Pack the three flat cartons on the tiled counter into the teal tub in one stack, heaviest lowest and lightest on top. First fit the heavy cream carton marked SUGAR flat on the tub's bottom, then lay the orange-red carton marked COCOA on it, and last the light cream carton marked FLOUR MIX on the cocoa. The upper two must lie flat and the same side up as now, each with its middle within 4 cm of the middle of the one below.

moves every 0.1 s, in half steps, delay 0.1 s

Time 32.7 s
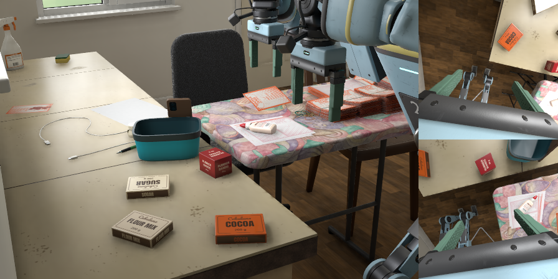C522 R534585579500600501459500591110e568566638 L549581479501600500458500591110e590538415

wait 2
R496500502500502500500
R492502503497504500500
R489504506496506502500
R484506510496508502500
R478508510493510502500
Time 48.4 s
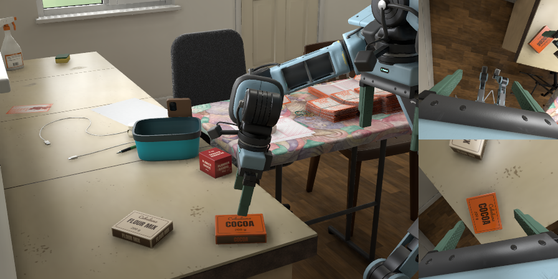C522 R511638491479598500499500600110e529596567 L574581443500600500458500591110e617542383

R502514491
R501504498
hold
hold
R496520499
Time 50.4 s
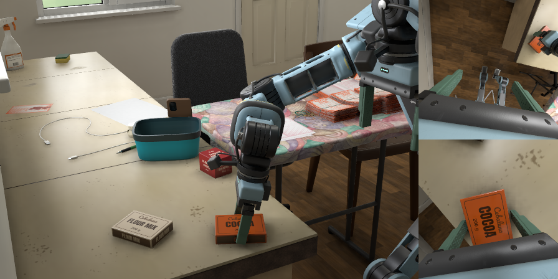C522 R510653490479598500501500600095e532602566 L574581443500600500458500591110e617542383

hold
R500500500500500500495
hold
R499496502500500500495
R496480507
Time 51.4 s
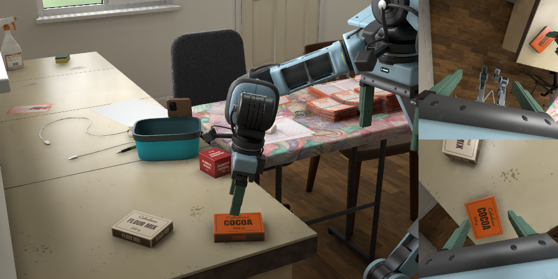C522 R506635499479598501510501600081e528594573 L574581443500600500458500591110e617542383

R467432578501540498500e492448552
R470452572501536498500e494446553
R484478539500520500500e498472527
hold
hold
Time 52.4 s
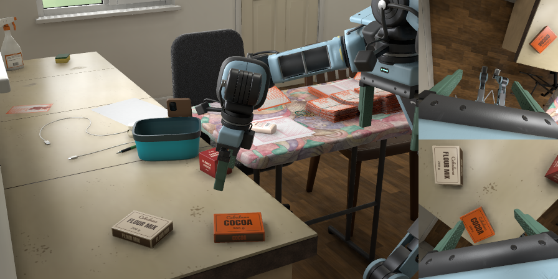C522 R504630505480598504521500598110e527588577 L574581443500600500458500591110e617542383

R517536456500474500500
R514532462500482500500
R513528466500488500500
R511524475
R507516482
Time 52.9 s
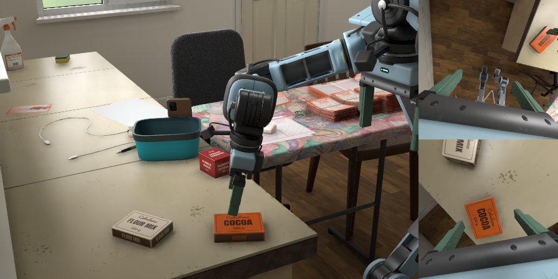C522 R507639495480598501505500600110e528593570 L574581443500600500458500591110e617542383

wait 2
R500500500
hold
R501502498
R501520496500496500500e500502500
R502538494500492500500
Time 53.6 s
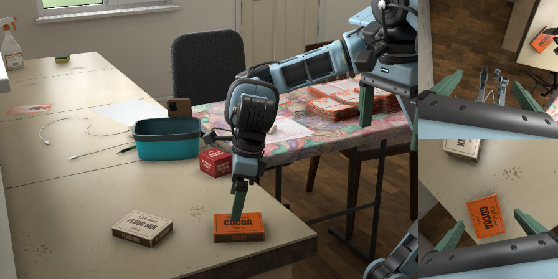C522 R508640493480598501505500600110e528594569 L574581443500600500458500591110e617542383

R504546493500494500500
R505546491500496500500 L500500500
R505538494
R504526495
R501514498
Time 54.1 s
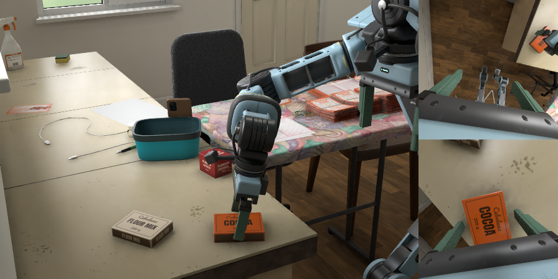C522 R509652492480598500501500600110e530598567 L574581443500600500458500591110e617542383

hold
hold
hold
R500500500500500500495
hold
R500500500500500500495
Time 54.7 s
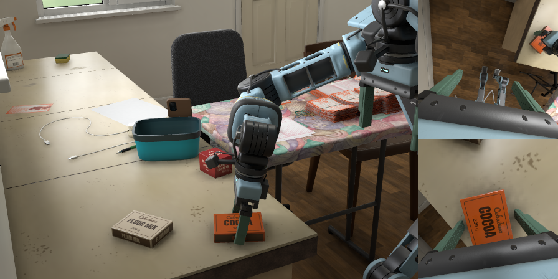C522 R509653492479598500501500600105e530599567 L574581443500600500458500591110e617542383

R500500500500500500495
R500500500500500500495
R500500500500500500495
R500500500500500500495
R500500500500500500495
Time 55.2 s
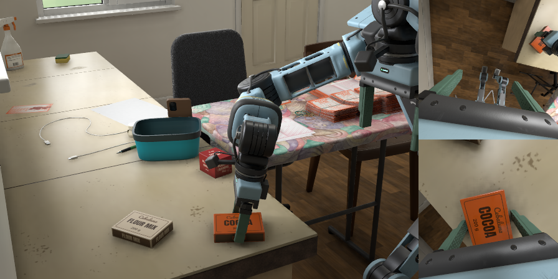C522 R509653492479598500501500600092e530599567 L574581443500600500458500591110e617542383

R500500500500500500495
R500500500500500500495
R500500500500500500495
R500500500500500500495
hold
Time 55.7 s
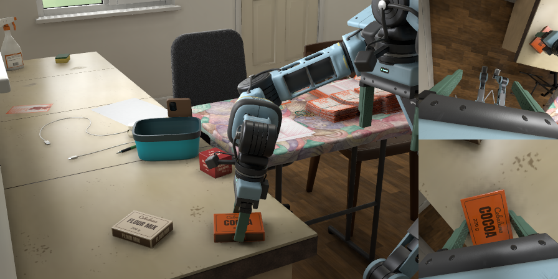C522 R509653491479598500501500600085e530599567 L574581443500600500458500591110e617542383

hold
R499488504
R497470510
R490446521500502500500
R487426531500506500500e489462528
R481416544500516500500e488456535
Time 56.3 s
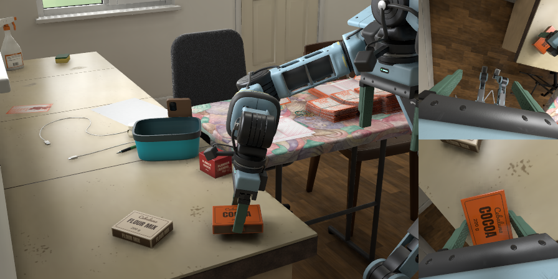C522 R508645495480598501502500600084e528594571 L574581443500600500458500591110e617542383

R474416557500528500500e493462542
R470428572500536500500e498466546
R464438582500542500500e501468551
R461454591501546498500e507478556
R460466595501544498500e510478556
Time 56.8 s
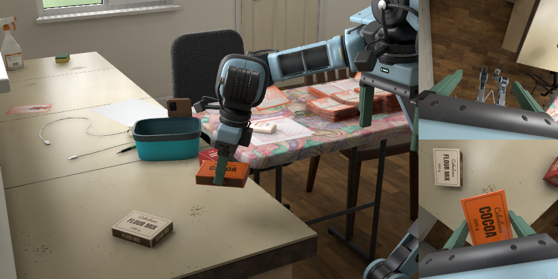C522 R500625514481598506533501594084e528585585 L574581443500600500458500591110e617542383

R458478598502544501500
R458488598502546501500
R459496599500546500500
R458496601500544500500
R458494601500544500500
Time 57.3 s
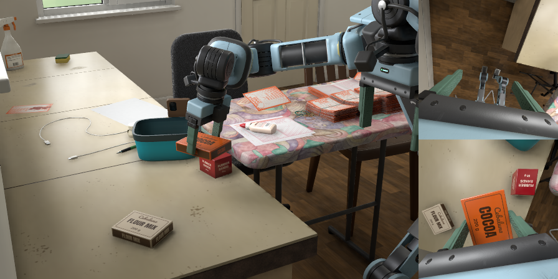C522 R489621541485598514570500572084e533582601 L574581443500600500458500591110e617542383

R459494599500544500500e517484538
R459496599500546500500e517482536
R458496598500546500500
R458496598502544501500
R459498599502544501500
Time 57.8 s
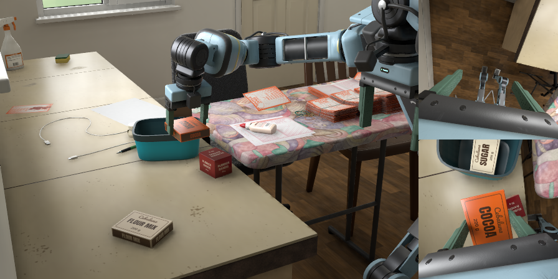C522 R478620569493598519593500536084e538579610 L574581443500600500458500591110e617542382

R459502599500540500500
R459504594500534500500
R464508582502524501500
R468512568502512501500
R476512553e497490500
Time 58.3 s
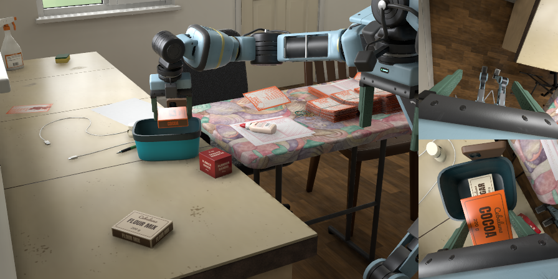C522 R468621594499598520600500505084e539578611 L574581443500600500458500591110e617542382

R483510535e497490500
R490506521
hold
hold
hold
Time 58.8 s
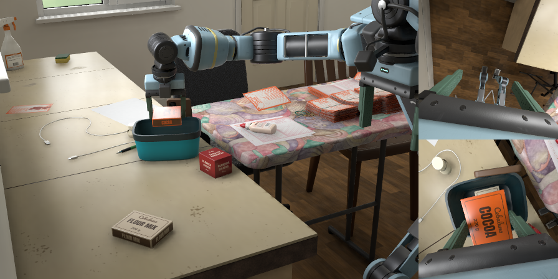C522 R465624601499598520600500505084e539577611 L574581443500600500458500591110e617542383

hold
R501512511500502500500
R502528523
R503544527
R503552524
R501556514
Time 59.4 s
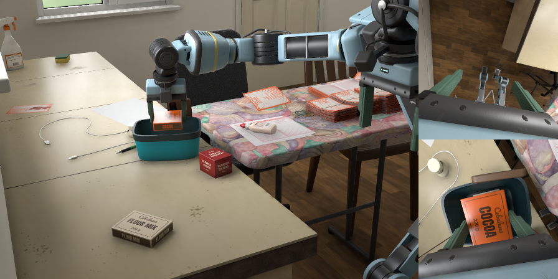C522 R465631606499598521600500504084e540580613 L574581443500600500458500591110e617542383

R500554503
R500548500
R500538500
R501526498
R501516498
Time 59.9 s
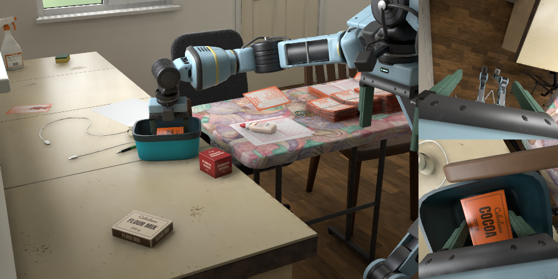C522 R465644607499598521600500504084e541584612 L574581443500600500458500591110e617542383

R500506500
R500502500
hold
hold
R500500500
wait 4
R500498500
hold
hold
R500500500500500500526
hold
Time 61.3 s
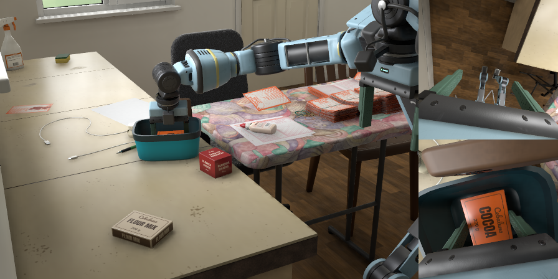C522 R465645607499598521600500504086e541585612 L574581443500600500458500591110e617542383

hold
hold
R500496500
R500484500
R500468500
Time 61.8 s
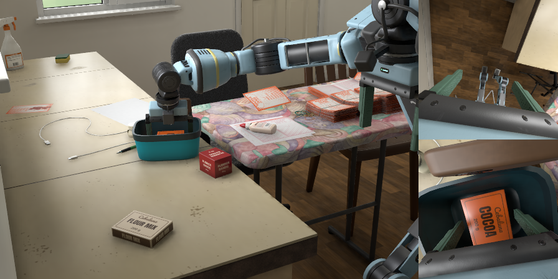C522 R465644607499598521600500504110e541584612 L574581443500600500458500591110e617542383

R500448500
R500434497
R498428477500498500500
R498430453503494500500
R497452424506486500500
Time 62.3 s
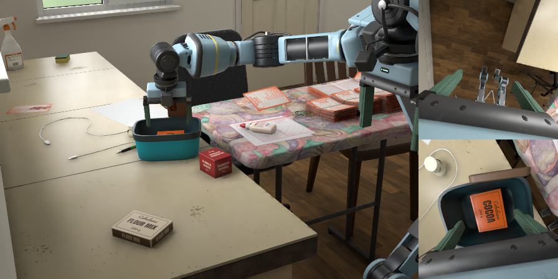C522 R465628603499598521600500505110e540580613 L574581443500600500458500591110e617542383

R496478404507478501500
R494492397509474502500e476502458
R494498400509472502500e474502454
R494502397509470502500e473504448
R494502394509468502500e475504444
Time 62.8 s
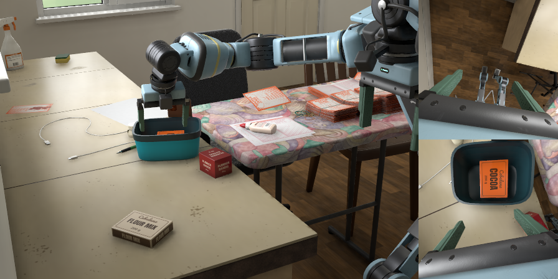C522 R463624574491596527595500530110e532580600 L574581443500600500458500591110e617542383

R494502397510468503500e477502444
R494502397509470505500
R492502396507470504500
R492500396506470505500
R492502396508470507500
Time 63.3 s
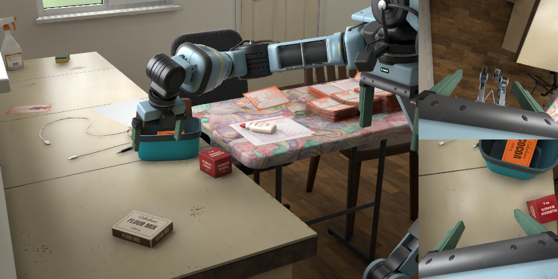C522 R461624546479593531582500557110e527581582 L574581443500600500458500591110e617542383

R492502396508468507500
R492504396506468508500
R492506396506470508500e496494428
R494512394506470508500e499494425
R492518398505470507500
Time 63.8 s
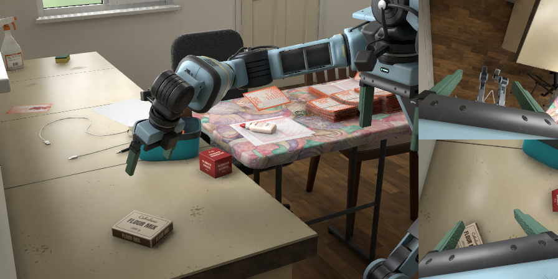C522 R458626517464589529562500578110e525580562 L574581443500600500458500591110e617542383

R494532403503474505500
R495538414502482507500
R496542434502490504500
R496542452500494503500
R498536469
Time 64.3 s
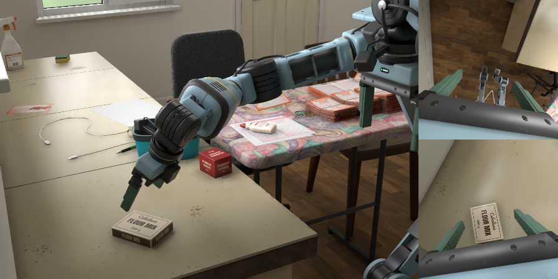C522 R457636496457587525550500587110e529584542 L574581443500600500458500591110e617542383

R499524483
hold
R501504498
hold
hold
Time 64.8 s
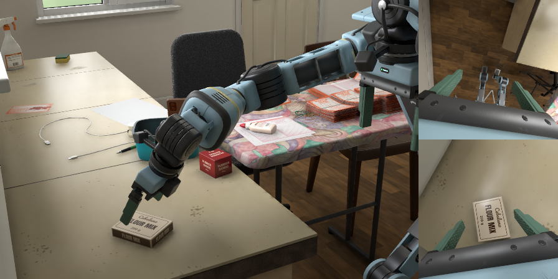C522 R457640493456586525549500587110e530585539 L574581443500600500458500591110e617542383

R497520503500502500500
R497540503500504500500
R497548503
R496544502
R496536502
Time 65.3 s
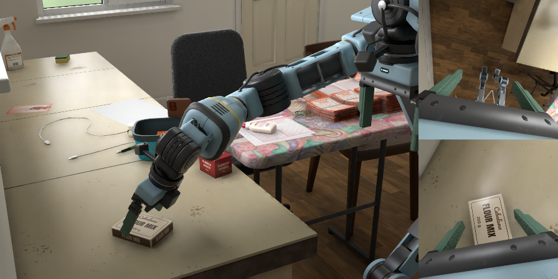C522 R456649494457586526551500586110e532589535 L574581443500600500458500591110e617542383

R497526500
R499512502
hold
hold
R500500500500500500495
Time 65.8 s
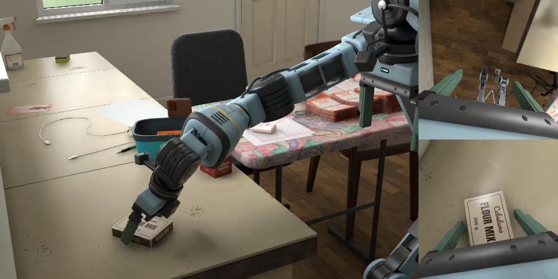C522 R456652495456586525551500586110e533591534 L574581443500600500458500591110e617542383

hold
R500500500498500499495
hold
R500500500500500500495
hold
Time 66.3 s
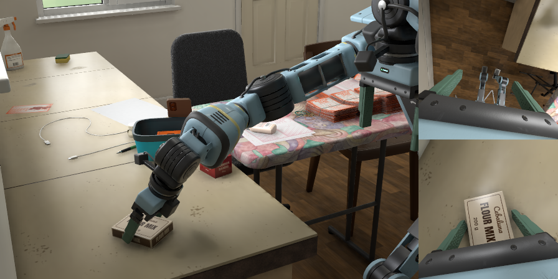C522 R456652495457587525551500586095e533591534 L574581443500600500458500591110e617542383

R500500500500500500495
hold
R500500500500500500495
hold
R500500500500500500495
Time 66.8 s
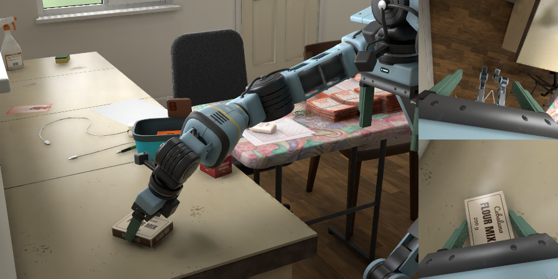C522 R456652495457587525551500586085e533591534 L574581443500600500458500591110e617542383

hold
hold
hold
R502490504
R502470510
R500444521500502500500e476474543
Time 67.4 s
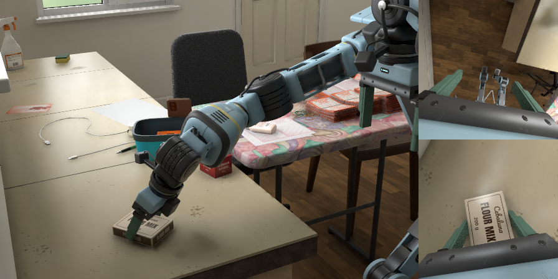C522 R456650496457587525551500586084e532590537 L574581443500600500458500591110e617542383

R501422533500506500500
R504412548500514500500
R505412562501522498500
R504422578501528498500
R505432589500532500500
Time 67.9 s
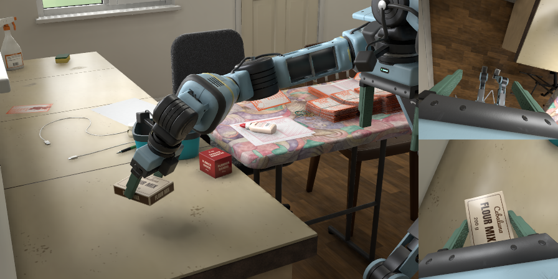C522 R457628510461587531563500578084e526581553 L574581443500600500458500591110e617542383

R506448600500534500500e491478572
R508462607500534500500e494482574
R510476611501534498500e500492574
R508486613501534498500e504498572
R507492612500534500500e507500569
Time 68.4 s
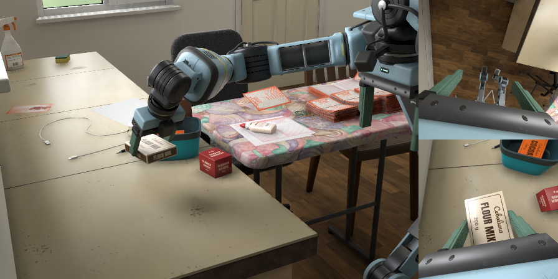C522 R459619535472587541582500557084e524578569 L574581443500600500458500591110e617542382

R508494613502534501500e511498570
R510494611502532501500
R508494610501532498500
R508496610501534498500
R509500608500534500500
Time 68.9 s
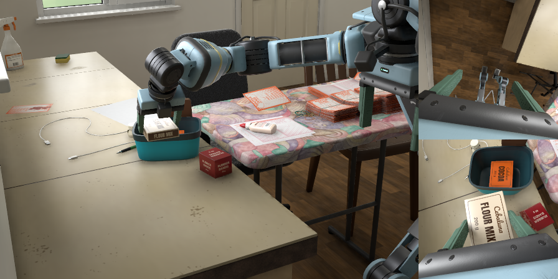C522 R462617566486586548596500528084e527578587 L574581443500600500458500591110e617542383

R508502607500530500500
R509504606500526500500e519492551
R507508593500518500500
R504510578500510500500
R503514558
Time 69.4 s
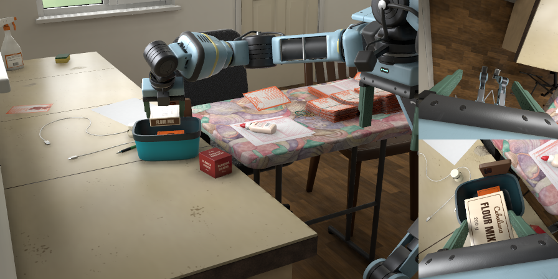C522 R464619594498587550600500505084e533577601 L574581443500600500458500591110e617542382

R503512539
R500506521
hold
hold
hold
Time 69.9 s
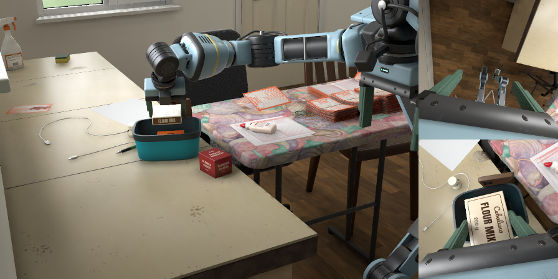C522 R465621601498586550600500504084e536578606 L574581443500600500458500591110e617542383

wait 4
R501516511500502500500
R503534524
R502548528
R502554523
R501552514
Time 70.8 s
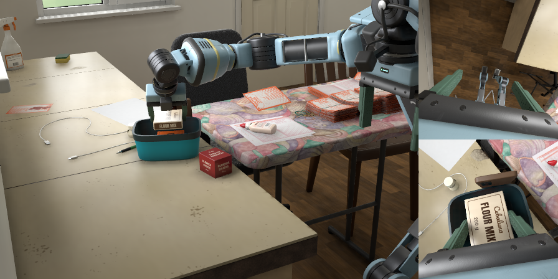C522 R465630606499586550600500503084e537581608 L574581443500600500458500591110e617542383

R502544507
R502532501
R501520498e497500497
R500508497
hold
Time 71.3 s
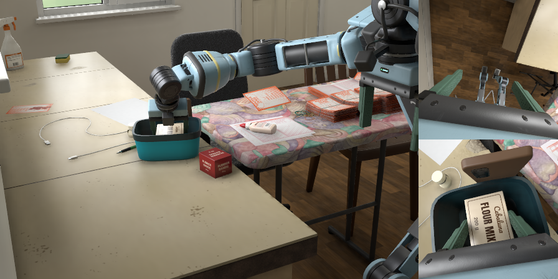C522 R465639608498586551600500503084e538583608 L574581443500600500458500591110e617542383

hold
R500500500500500500500
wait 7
R500500500500500500526
hold
hold
hold
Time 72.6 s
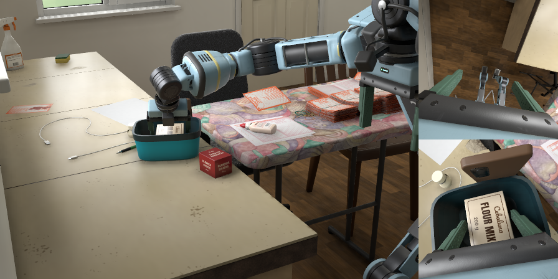C522 R465639608498586551600501503109e538583608 L574581443500600500458500591110e617542383

hold
R500490500
R500474500
R503454500
R507438498
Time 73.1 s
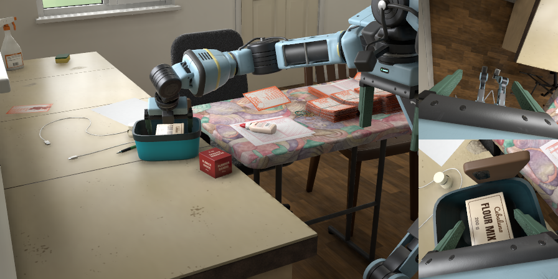C522 R466635607498586551600500503110e538582609 L574581443500600500458500591110e617542383

R526428488
R552428473
R570436468
R574450466e522478532
R571462466e519460530
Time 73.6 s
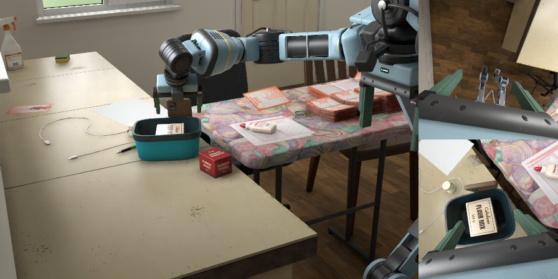C522 R477617601497586550600501504110e543576617 L574581443500600500458500591110e617542383

R564470468500502497500e514450523
R556478475e513458519
R541484483e508470509
R525490490e506480508
R510496495
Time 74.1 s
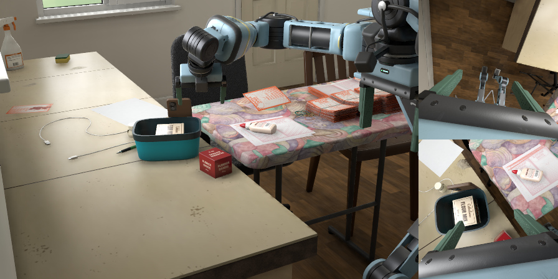C522 R491610595498586551600501503110e546567621 L574581443501600500458500591110e617543383

hold
hold
hold
hold
hold
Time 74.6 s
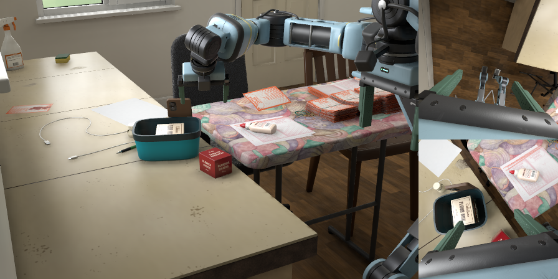C522 R492609594498586550600500503110e546566622 L574581443500600500458500591110e617543383

hold
hold
hold
hold
hold
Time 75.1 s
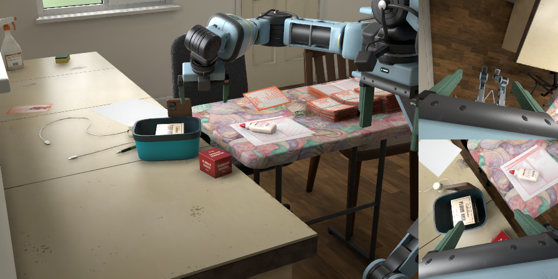C522 R492609594498586550600500503110e546566622 L574581443500600500458500591110e617543383

done
